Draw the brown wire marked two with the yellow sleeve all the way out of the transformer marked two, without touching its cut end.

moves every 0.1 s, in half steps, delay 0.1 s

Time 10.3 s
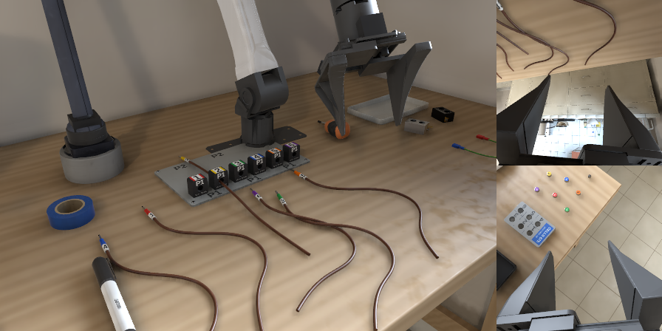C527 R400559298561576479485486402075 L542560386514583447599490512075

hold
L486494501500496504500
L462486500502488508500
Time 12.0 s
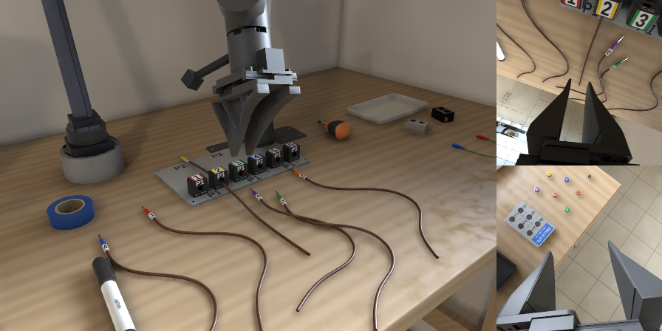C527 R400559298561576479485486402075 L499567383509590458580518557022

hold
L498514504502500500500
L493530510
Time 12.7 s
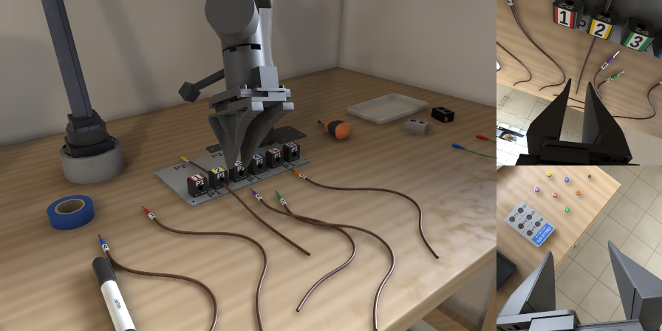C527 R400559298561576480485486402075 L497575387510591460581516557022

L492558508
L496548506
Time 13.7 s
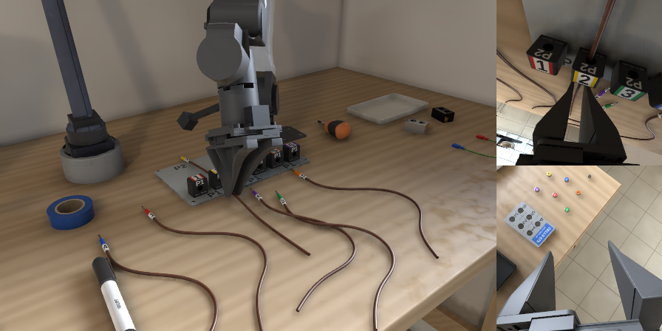C527 R400559298561576480485486402075 L495586388510592461581516557014

hold
L500500500500500500497
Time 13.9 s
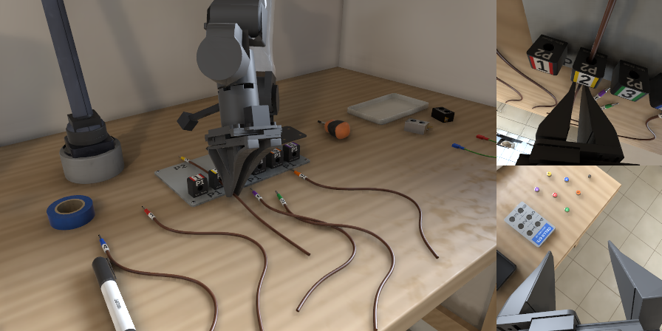C527 R400559298561576479485486402075 L495586388509592461581516556010

L500500500500500500500
L500502500500500500497
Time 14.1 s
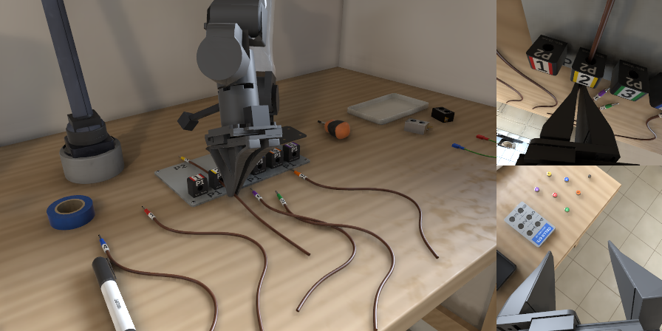C527 R400559298561576480485486402075 L495586388510592461581516556005

hold
hold
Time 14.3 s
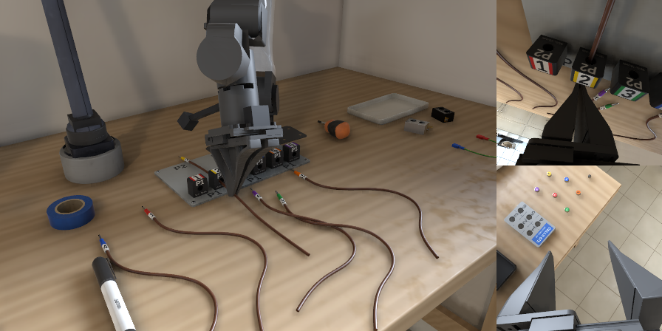C527 R400559298561576479485486402075 L495586388509592461581515556002

hold
L504484498496500496500
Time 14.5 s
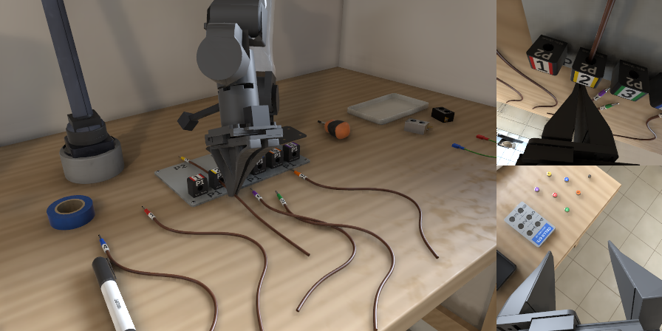C527 R400559298561576479485486402075 L495586388509592461581516556002

L508464494489500491506
L513444485483500485500
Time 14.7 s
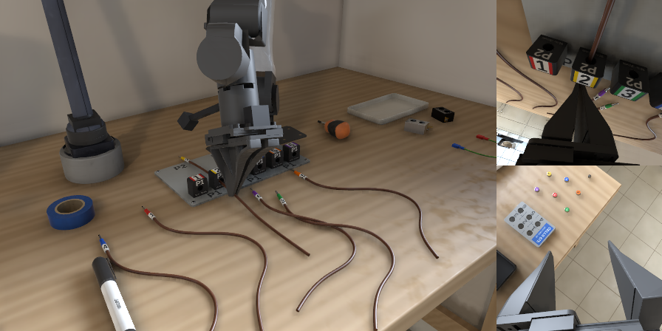C527 R400559298561576479485486402075 L495586388510591461581515556002

L517432477479498481500
L524432467481498481500
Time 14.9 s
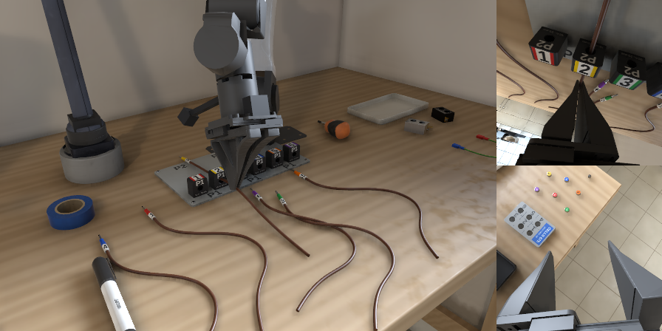C527 R400559298561576479485486402075 L497580388514589456582514555003

L530438456483498481500
L533450444487498483500
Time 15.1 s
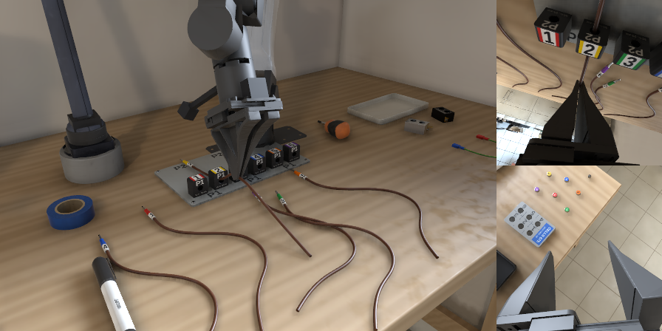C527 R400559298561576480485486402075 L498577386518587453582512555003

L539464438491498482500
L544478431497496484500
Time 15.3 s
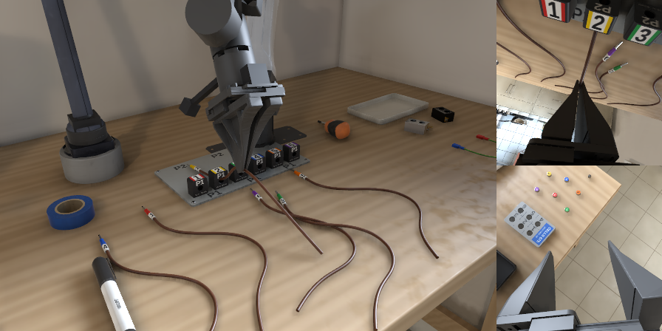C527 R400559298561576479485486402075 L501572381524583450583509555003

L548484427499496486500
L550490427
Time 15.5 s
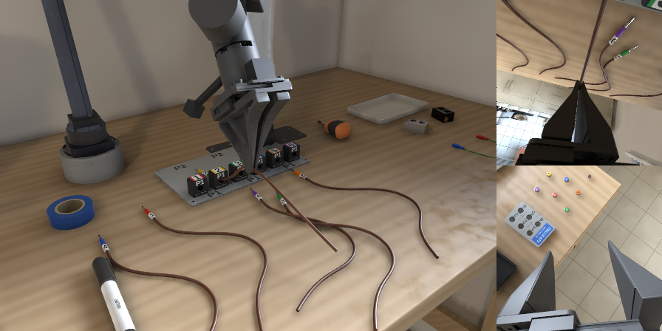C527 R400559298561576479485486402075 L504570377527582450583506555003

L550494427500498494500
L548496427
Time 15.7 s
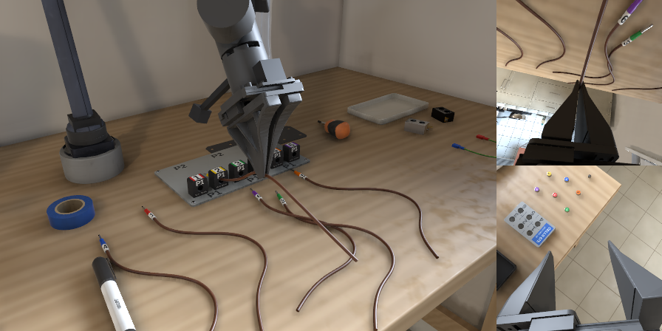C527 R400559298561576479485486402075 L509570370530582451582503557003

L546498427
L546510431498500500500
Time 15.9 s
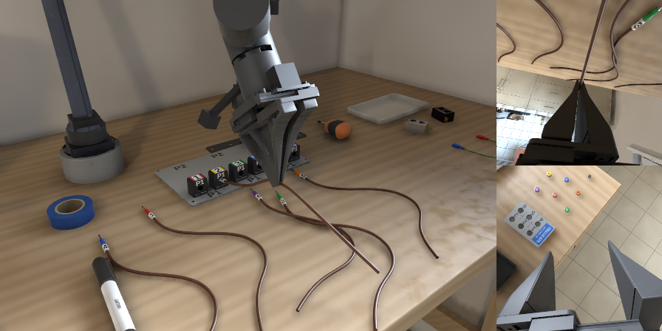C527 R400559298561576480485486402075 L513570364531582452582502557003

L547524437500500502500
L543542448504502504500
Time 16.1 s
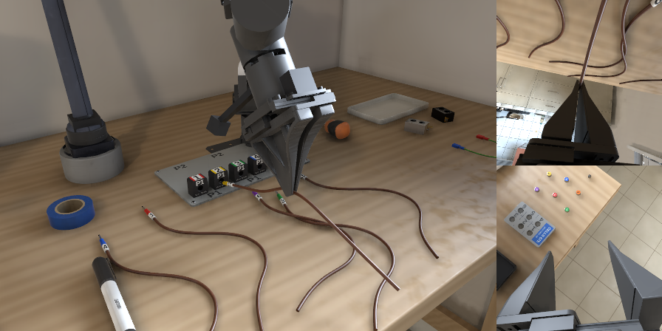C527 R400559298561576479485486402075 L515570360531582451582502557003

L536552456506502506500
L528558464508500508500
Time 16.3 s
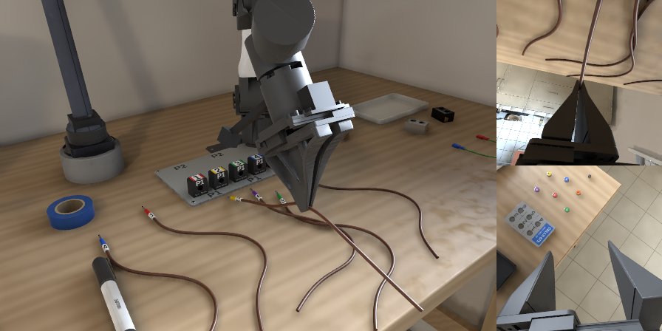C527 R400559298561576479485486402075 L520575355530583453582502557003

L518558471508500508500
L511550479506500506500
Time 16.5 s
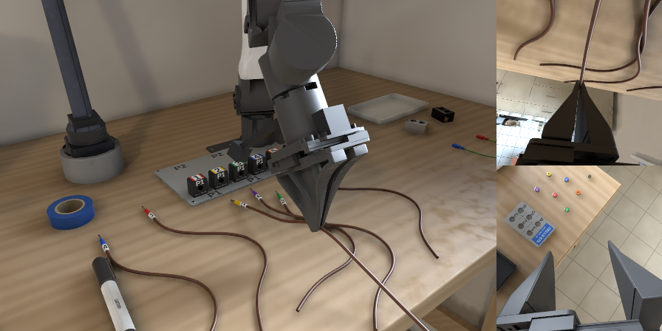C527 R400559298561576480485486402075 L522580352528585455582502557003

L505538486504500504500
L503522490
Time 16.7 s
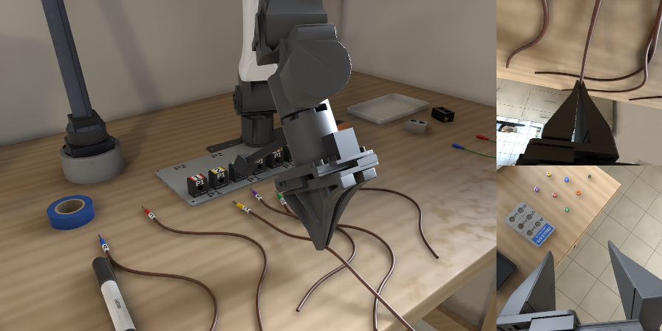C527 R400559298561576479485486402075 L523584351527586457582503557003

hold
hold
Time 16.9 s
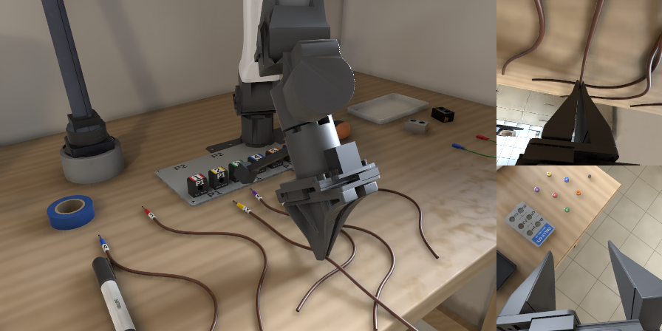C527 R400559298561576479485486402075 L523586351527587458582502557003

hold
hold
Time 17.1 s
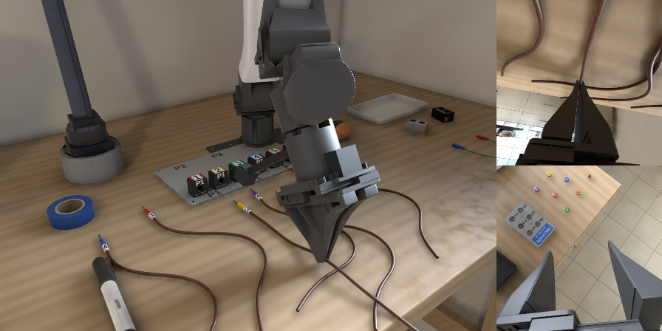C527 R400559298561576479485486402075 L523586350527587458582502557003

hold
L502500494498500500513
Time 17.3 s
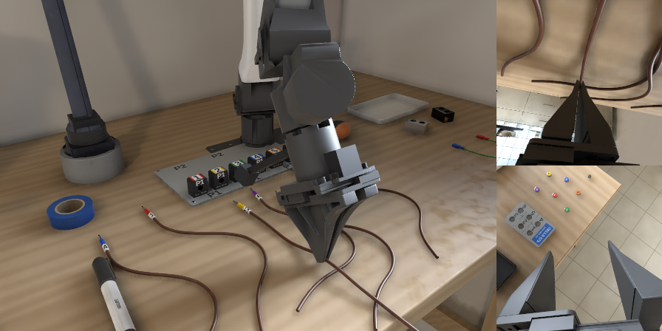C527 R400559298561576479485486402075 L523586350527587458582502557003

hold
hold
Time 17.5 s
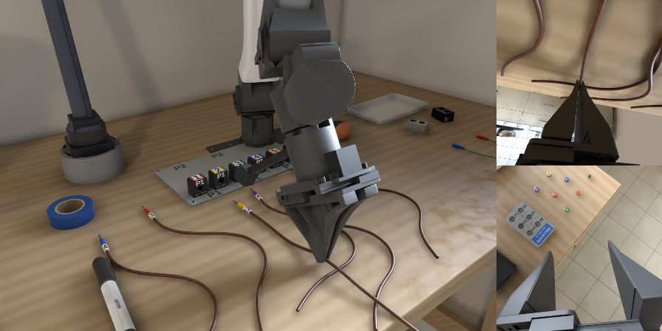C527 R400559298561576480485486402075 L523586350527587458582502557015

hold
L500494498
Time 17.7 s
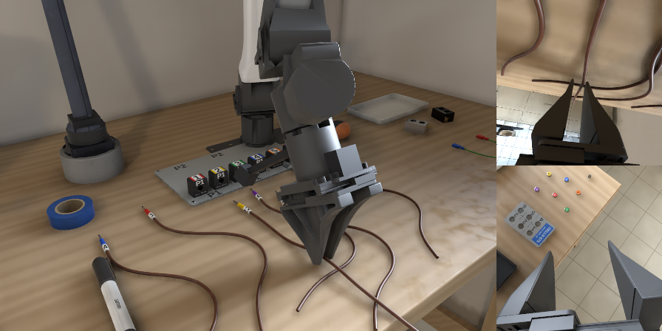C527 R400559298561576479485486402075 L523586350527587458582502557016

L496476502
L493450510500500500529
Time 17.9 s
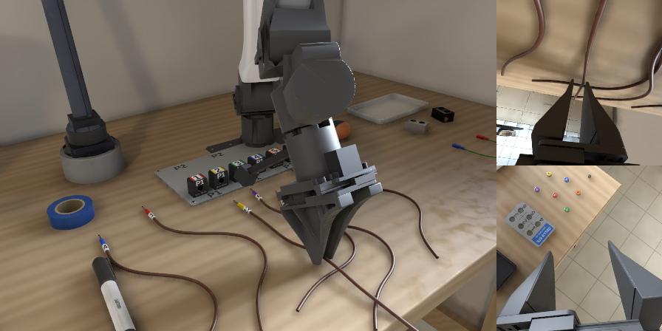C527 R400559298561576479485486402075 L522586350527587458582502557016

L485418521
L476396529498500500540
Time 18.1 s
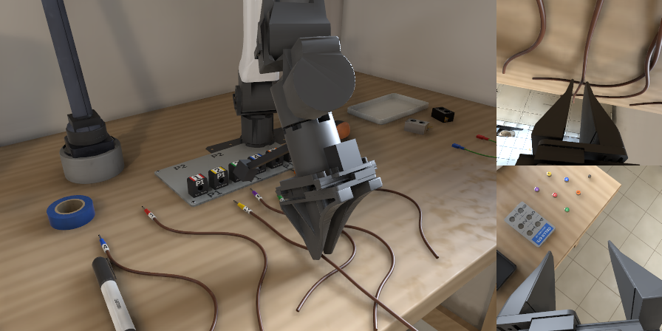C527 R400559298561576479485486402075 L522582352527587459582502557033

L470390536498500500531
L470400538
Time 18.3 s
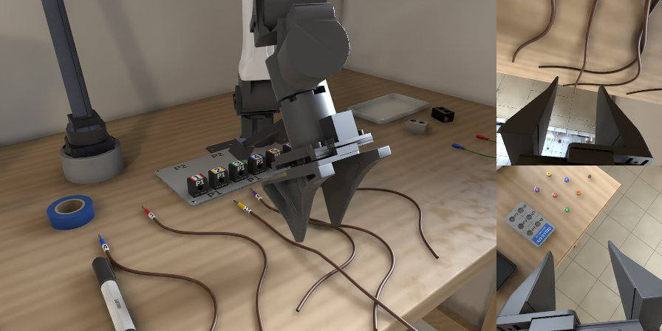C527 R400559298561576479485486402075 L520573354526587458582503557073

L476424535
L484448529
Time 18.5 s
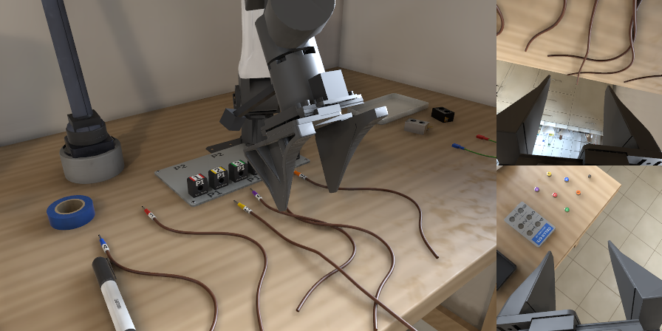C527 R400559298561576480485486402075 L517565357526587457582503557075

L491470519
hold
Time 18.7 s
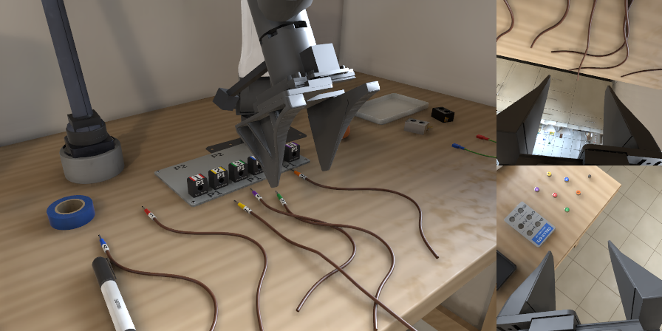C527 R400559298561576479485486402075 L516561360526587458582503557075

hold
hold
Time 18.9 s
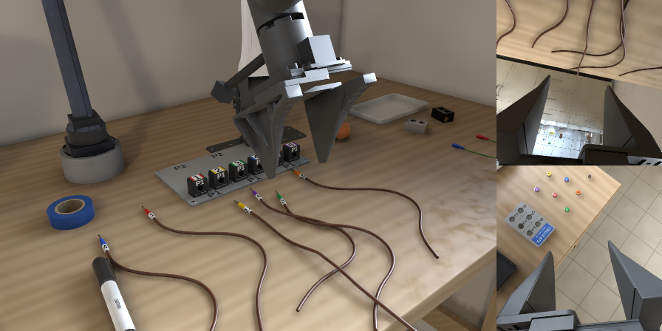C527 R400559298561576479485486402075 L516560360526587458582503557075

hold
hold
